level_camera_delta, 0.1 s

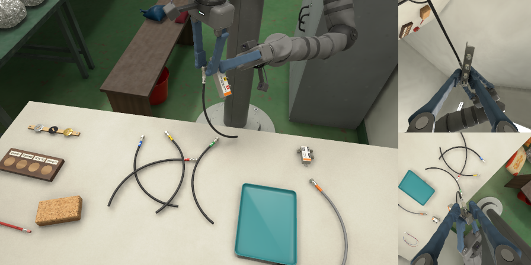R 1 455 572, -8 100 -6, -65 0 76, 23. L 34 480 593, -74 -26 -62, 60 -67 -44, 16. Camera 753, -3 78 62, 100 4 0

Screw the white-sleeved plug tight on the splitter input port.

R500501500500500500500 L496502504553519546484
